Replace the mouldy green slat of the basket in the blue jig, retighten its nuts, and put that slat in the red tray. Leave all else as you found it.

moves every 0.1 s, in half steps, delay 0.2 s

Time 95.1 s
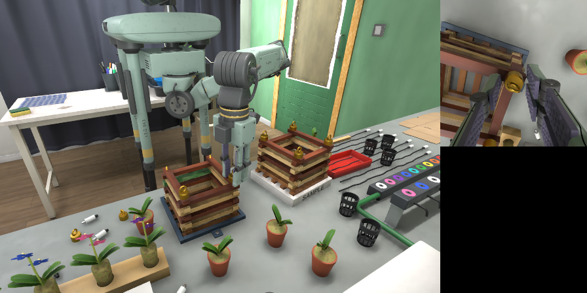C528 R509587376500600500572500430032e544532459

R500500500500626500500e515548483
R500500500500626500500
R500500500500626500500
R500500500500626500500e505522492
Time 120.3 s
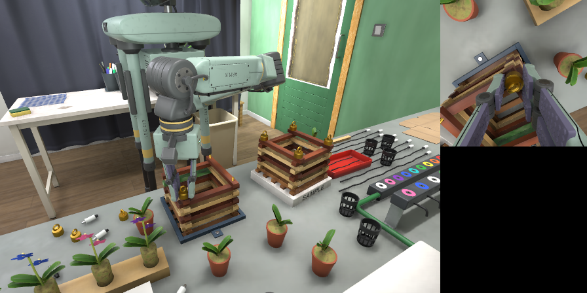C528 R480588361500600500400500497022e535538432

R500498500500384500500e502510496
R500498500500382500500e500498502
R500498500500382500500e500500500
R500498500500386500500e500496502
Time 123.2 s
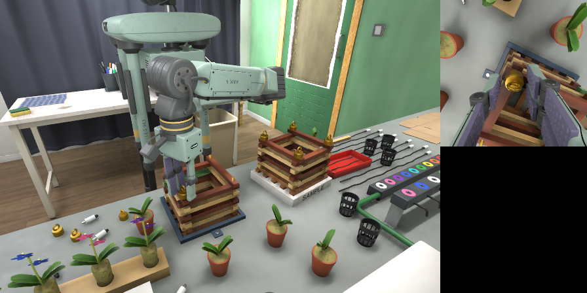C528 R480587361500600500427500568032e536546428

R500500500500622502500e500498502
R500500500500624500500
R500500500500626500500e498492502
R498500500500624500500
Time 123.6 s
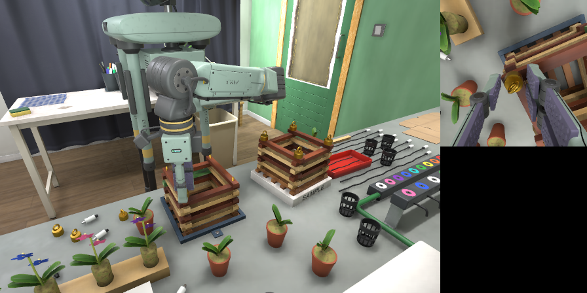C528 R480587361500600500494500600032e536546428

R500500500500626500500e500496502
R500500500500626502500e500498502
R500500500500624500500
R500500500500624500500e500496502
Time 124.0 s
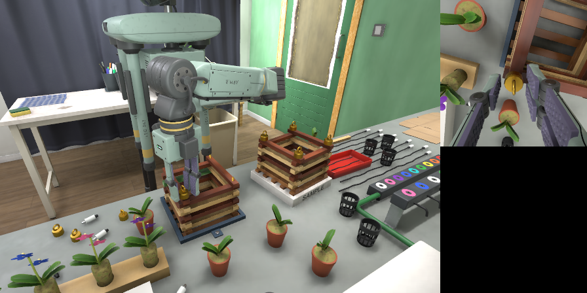C528 R480587360500600500580500560032e536547428

R498500500500624500500
R500500500500614500486
R500500500500576500500
R502502500500522500500
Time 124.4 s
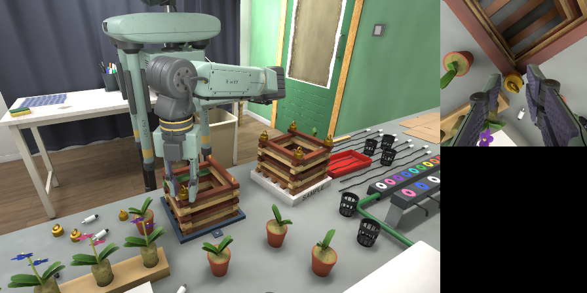C528 R480587360500600500599500488032e536546428

R500498500500458500500e498482506
R500500500500406500500
R500498500500380500500
R500498500500376500500
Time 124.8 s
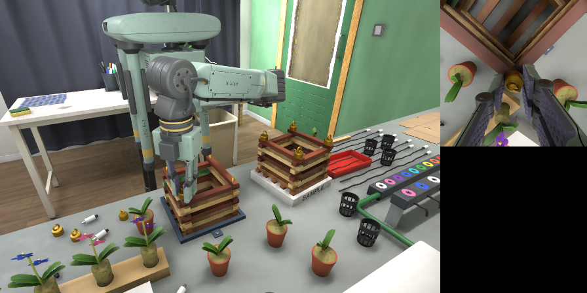C528 R480587360500600500597500476022e536548428

R500498500500374500500
R500498500500374500500
R500498500500376500500e494480506
R502498500500376500500
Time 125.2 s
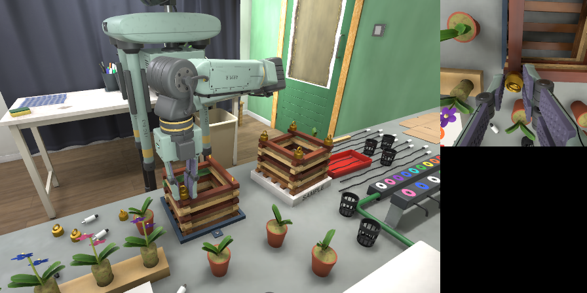C528 R480587360500600500581500559022e535541430

R502500500502376500500e498496500
R500500500502376500500e498498498
R500498500502372500500e502508496
R500498500500374500500e500498500
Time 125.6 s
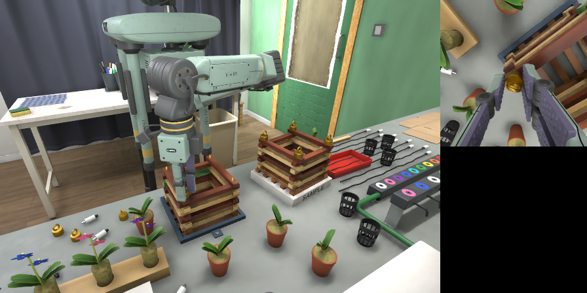C528 R480587360500600500506500600022e534537432

R500498500500374500500e502504500
R500498500500374500500e498498500
R500498500500374500500e500504498
R500498500500372500500e498496500
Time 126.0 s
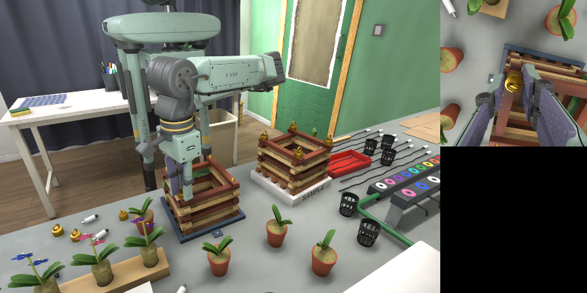C528 R480587361500600500427500569022e535537432

R500498500500372500500e502504498
R500498500500374500500e498496500
R500498500500374500500e500504498
R500498500500376500500e498498500
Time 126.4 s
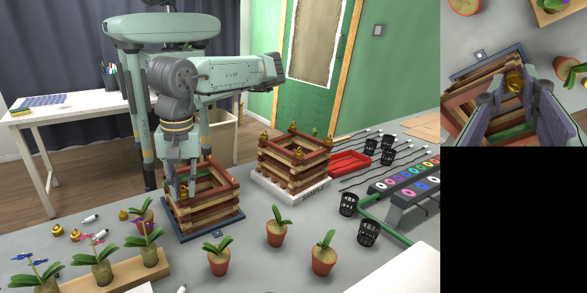C528 R480587361500600500401500486022e535538432

R500498500500374500500e500504496
R500498500500376500500e500496502
R500498500500374500500e500502498
R500498500500374500500e498496500
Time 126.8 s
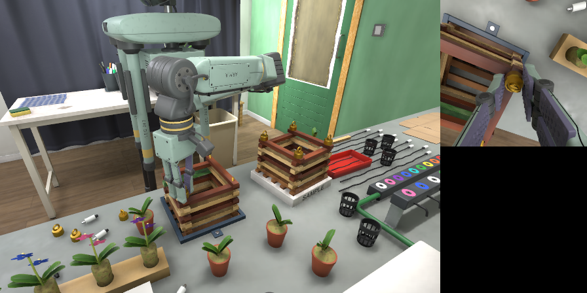C528 R480587361500600500447500415022e535538432

R500500500500374500500
R500498500500382500510
R502498500502422500500
R502500500500468500500
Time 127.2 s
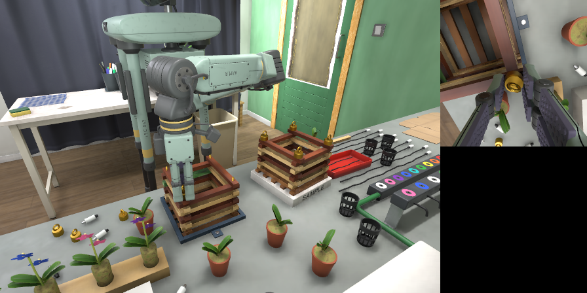C528 R480587361500600500532500405022e534536432

R500502500500494500500
hold
hold
R500500500500550500500
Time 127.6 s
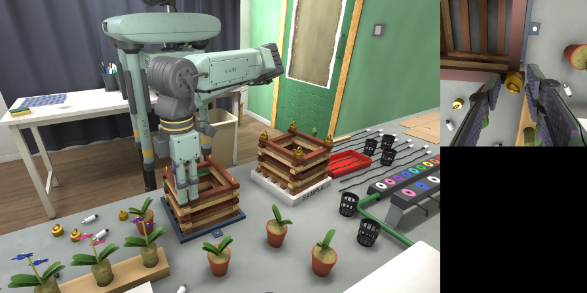C528 R480587361500600500554500416032e533532434

R500500500500598500500e513540487
R500500500500624500500
R500500500500624500500
R500500500500626500500
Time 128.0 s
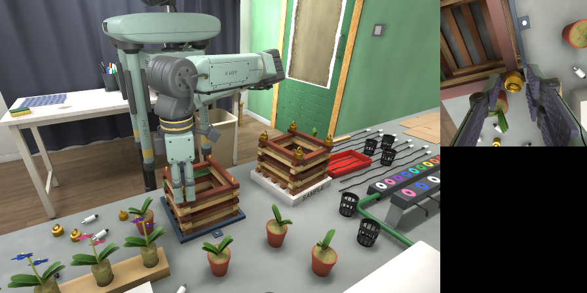C528 R480587361500600500514500401032e534536432

R500500500500626500500
R502500500500626500500
R502500500500624500500e502510496
R500500500500624500500
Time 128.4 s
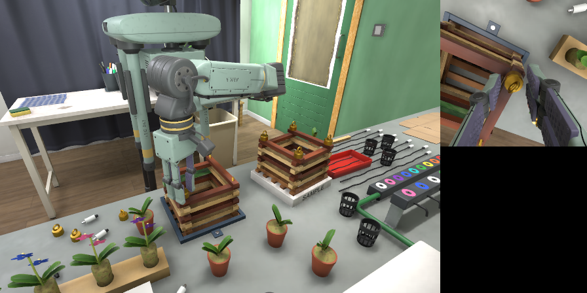C528 R480587361500600500432500427032e536544429

R500500500498626500500e500500500
R498502500500626500500e500500500
R500500498500622500500e498498498
R500500498500624500500e498494500
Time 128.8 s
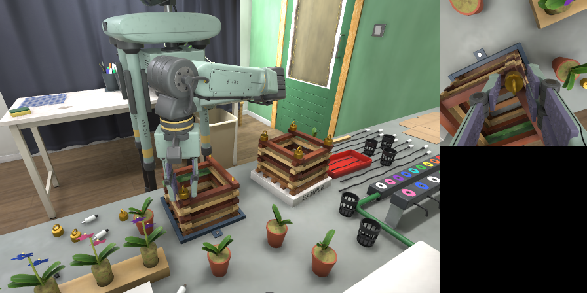C528 R480587361500600500400500506032e536546428

R500500500500626500500
R500500500500626500500e500498502
R498500500500626500500e500500500
R500500500500626500500e500496502
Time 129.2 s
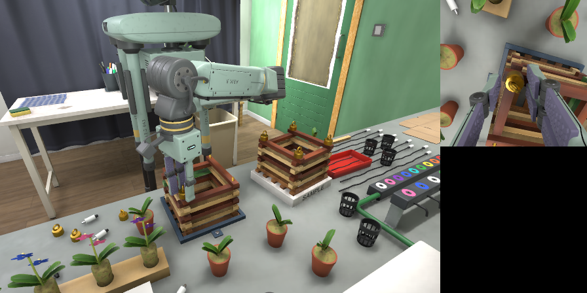C528 R480587361500600500440500580032e536546428

R500498500500626502500e500498502
R500500500500624502500
R500500500500628500500e500498502
R498500500500624500500e500498500
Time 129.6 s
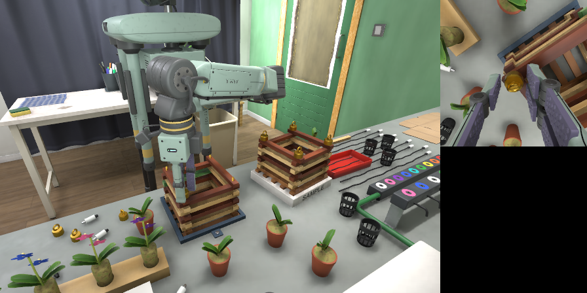C528 R480587360500600500524500597032e536546428

R500500500500626500500e500492504
R500500500500624500500e500500500
R500500500500622500500
R498500500500624500500
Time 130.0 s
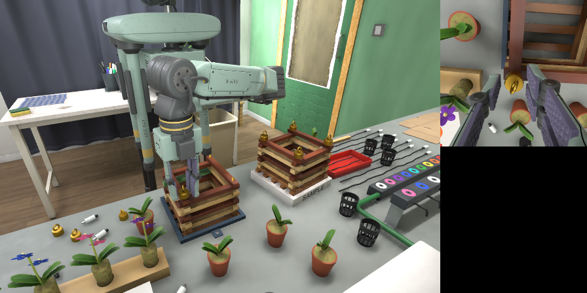C528 R480587360500600500590500543032e536546428

R500502500500618500486
R502500500500576500500e502506500
R500500502500524500500e501478510
R500498500500456500500e497456518
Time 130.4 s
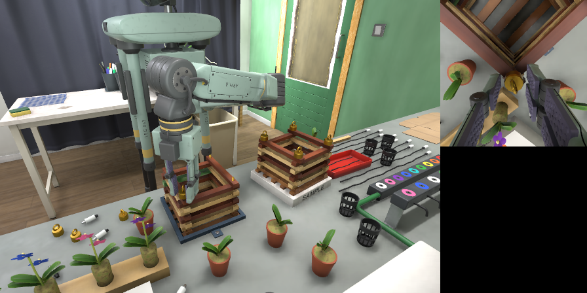C528 R480587360500600500593500462030e536550427

R500500500500406500500
R502500500500380500500
R500500500500376500500e497474510
R500500500500374500500
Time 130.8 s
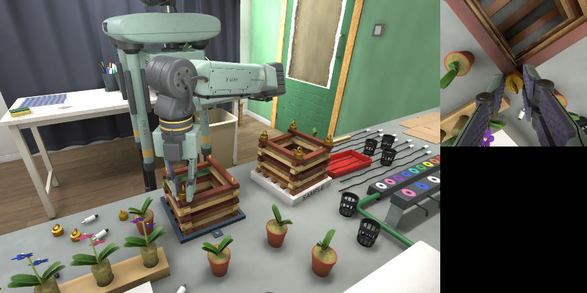C528 R480587360500600500600500498022e536544429

R500500500500376500500
R502500500502372500500e493474509
R502500500502374500500e498500498
R500500500500376500500e500502498
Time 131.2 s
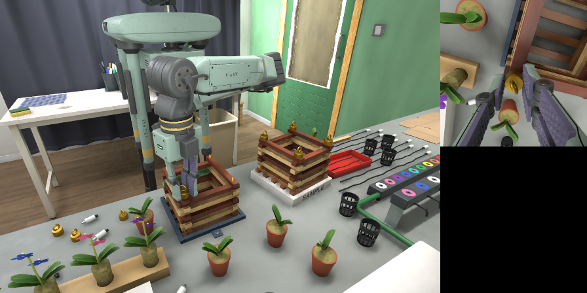C528 R480587360500600500564500576022e535538432

R500500500500376500500e502506498
R500500500500374500500e498496500
R500500500500376500500e500506496
R500500500502372500500e498496500
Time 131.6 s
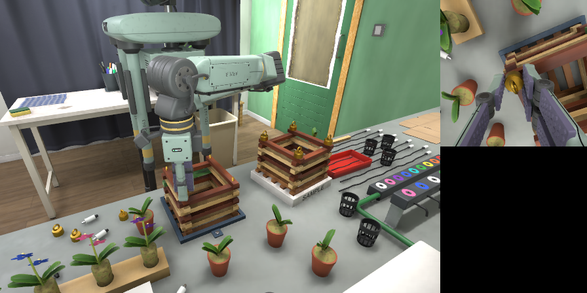C528 R480587360500600500483500598022e535537432

R500500500502374500500e502506498
R500500500500374500500e500496502
R500500500500372500500e502506498
R500500500500374500500e500498502
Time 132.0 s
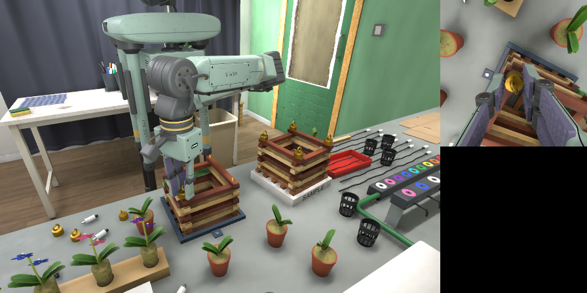C528 R480587361500600500413500549022e534537432

R500500500500374500500e502506498
R500500500500376500500e498496500
R500500500500374500500e500504498
R500500500500374500500e498496502
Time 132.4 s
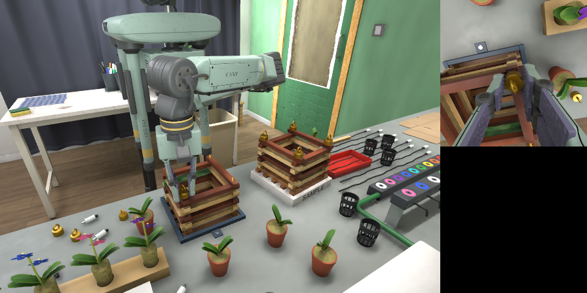C528 R480587361500600500407500463022e535537432

R500500500500374500500e500498500
R500500500500376500500e498494500
R500500500500374500500e496492500
R500500500502376500500e498496500
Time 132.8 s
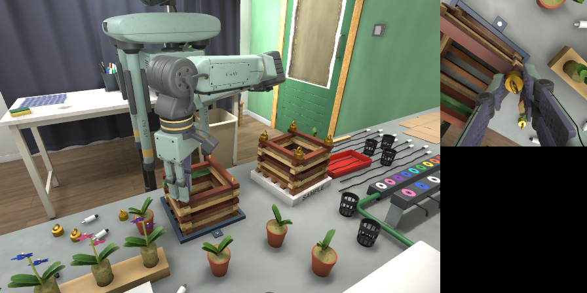C528 R480587361500600500458500409022e535537432

R500500500502382500510
R500500500500424500500e496490502
R500498500500468500500
hold
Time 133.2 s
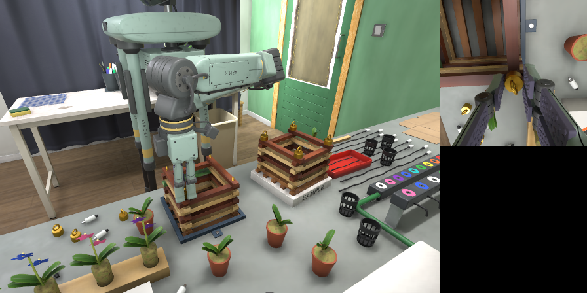C528 R480587361500600500550500413026e534535432

R500500500500500500500
hold
hold
hold
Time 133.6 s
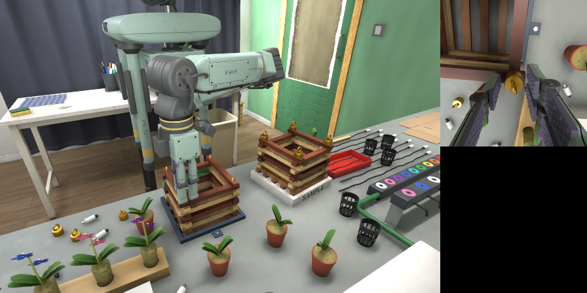C528 R480587361500600500555500416032e534535433

R500500500500550500500
R500500500500598500500
R500500500500624500500
R502500500500624500500
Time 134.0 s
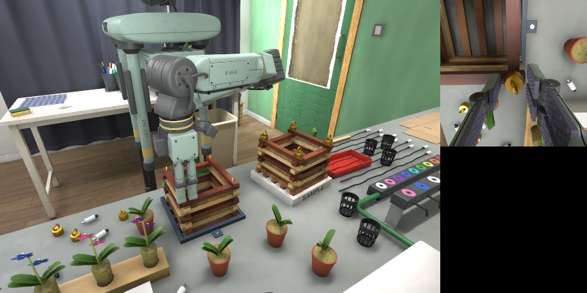C528 R480587361500600500535500406032e534536432

R500500500500626500500
R500502498500624500500
R500502500500626500500e502514494
R500500500500626500500
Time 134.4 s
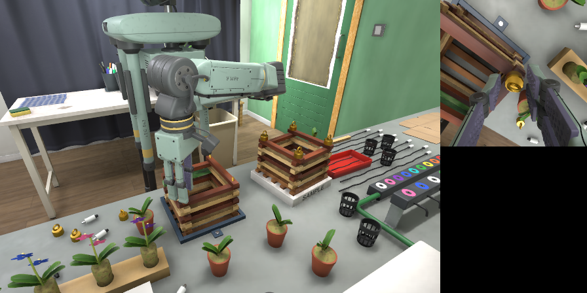C528 R480587361500600500461500408032e536543430

R500498500498626500500e500502500
R500500498500626500500e500498502
R502500500500626500500
R500500500500626500500e500494502
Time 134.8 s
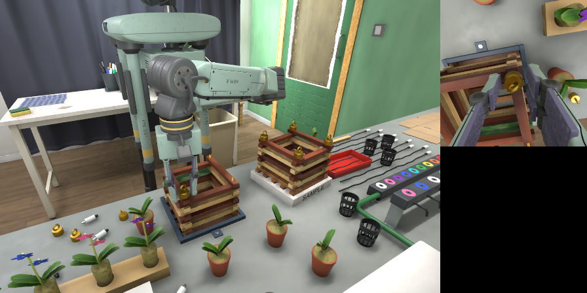C528 R480587360500600500402500482032e536546428

R500502500500624500500
R500500500498626500500e500494504
R498500500500628500500e500500500
R500500500500624500500e500500500
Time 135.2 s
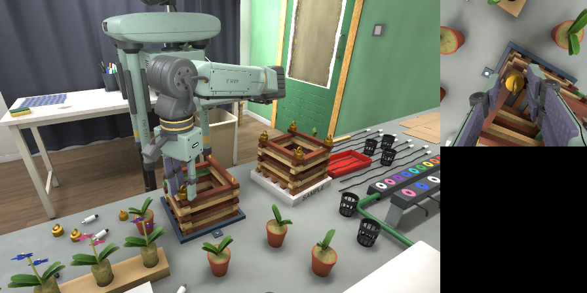C528 R480587361500600500424500565032e536546428

R498500500500624500500e498498498
R500500498500624500500
R500498500500624500500e500500500
R500500500500626502500e500498502
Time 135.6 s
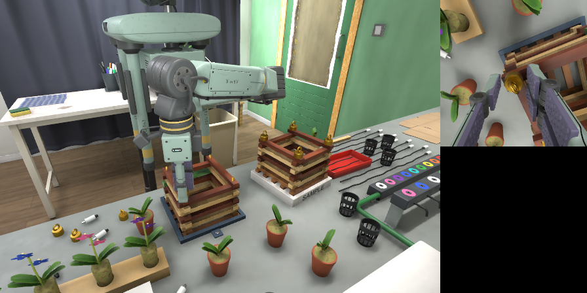C528 R480587360500600500502500600032e536546428

R500500500500626500500e500494504
R500500500500628500500e500496502
R500500500500626500500
R500500500500624500500e500498502
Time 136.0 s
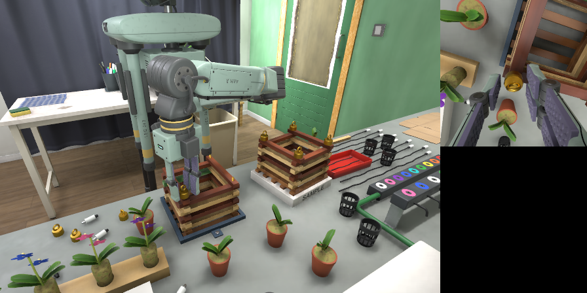C528 R480587360500600500579500562032e536546428

R500502500500626500500e500500500
R500500500500616500486
R498500500500578500500
R500500500500522500500
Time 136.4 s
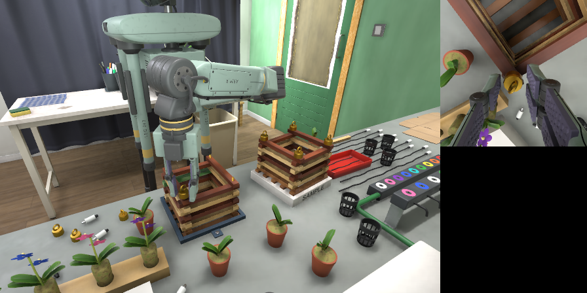C528 R480587361500600500598500479032e536546428

R500500502500456500500
R500498500500406500500
R500498500500382500500
R500498500500374500500
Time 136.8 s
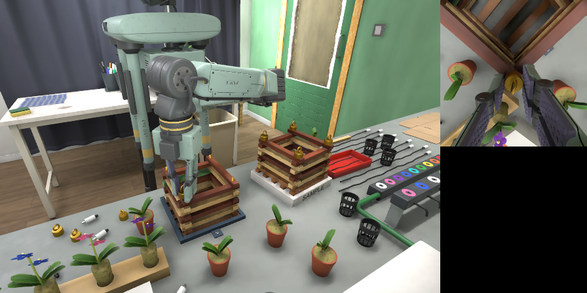C528 R480587360500600500597500477022e536547428

R500498500500374500500e491456517
R502498500500376500500
R502498500500374500500e496482506
R502498500500374500500
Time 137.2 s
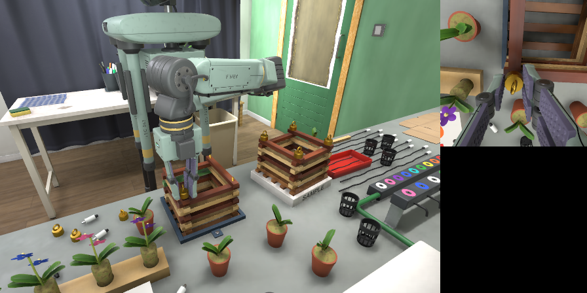C528 R480587360500600500580500560022e535540431

R500500500502376500500e500504496
R500498500502376500500e498500498
R500498500500374500500e502510496
R500498500500376500500
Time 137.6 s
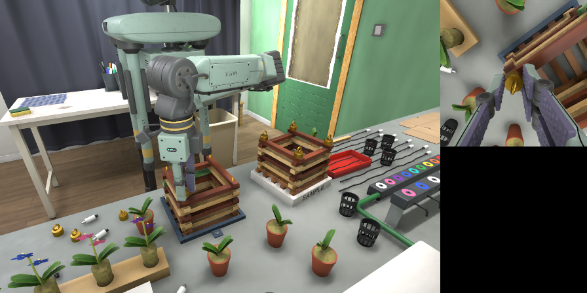C528 R480587360500600500504500600022e535537432

R500498500500374500500e500500500
R500498500500376500500e498496500
R500498500500374500500e502506498
R500498500500376500500e498496500
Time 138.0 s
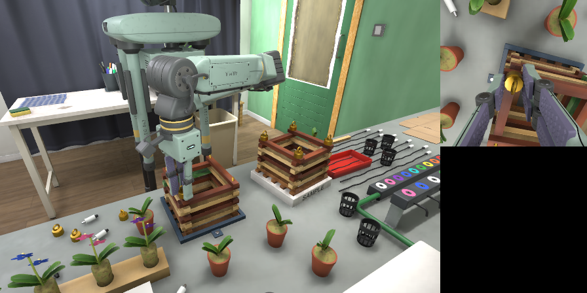C528 R480587361500600500425500567022e534537432

R500498500500374500500e500504498
R502498500500372500500e498496500
R502498500500374500500e500502498
R500498500500374500500e500496502
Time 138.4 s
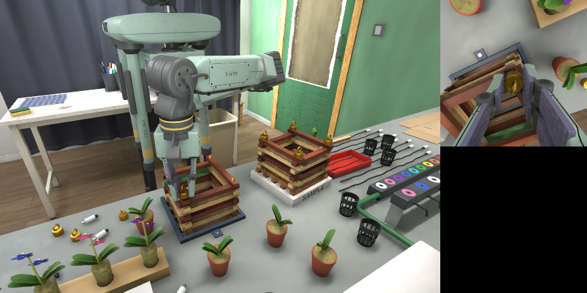C528 R480587361500600500401500485022e535537432

R500500500500374500500e500504498
R500500500500374500500e498496500
R500500500500374500500e500504498
R500498500500372500500e500496502
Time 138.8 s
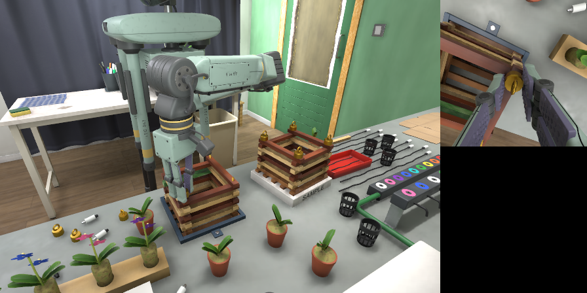C528 R480587361500600500448500414022e535537432

R500498500500376500500
R502498500500382500510
R502498500502424500500
hold
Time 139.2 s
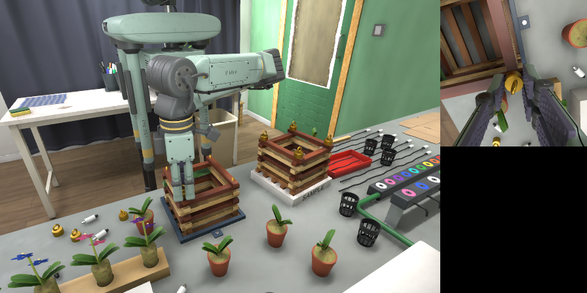C528 R480587361500600500524500403022e534536432

R500502500500496500500
hold
hold
R500500500500500500500
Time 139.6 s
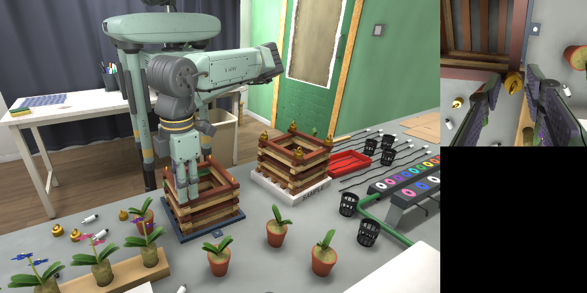C528 R480587361500600500555500416032e533532434

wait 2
R500498500500546500500
R500498500500592500500e511538485
R500500500500616500500
R500502500500616500500
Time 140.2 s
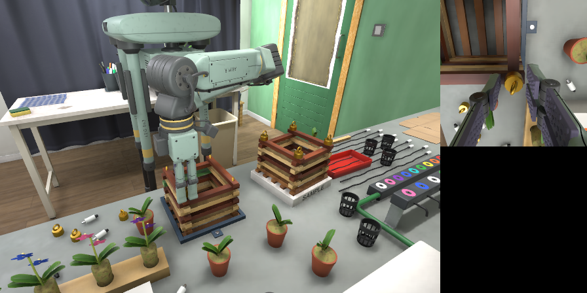C528 R480587361500600500536500407032e533533433

R500502500500618500500
R500500500500618500500
R500500498500618500500
R500500500500616500500e501518492
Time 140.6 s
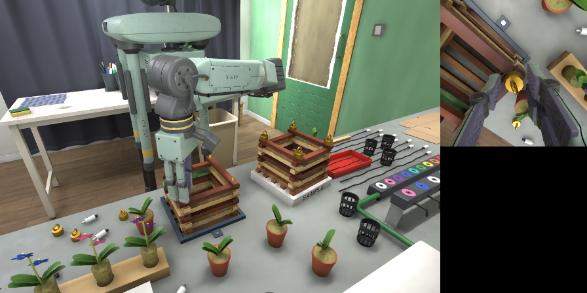C528 R480587361500600500456500410032e535541430

R500500500500618500500e502508498
R500500500500618500500
R500500500500616500500e500498502
R500502500500618500500
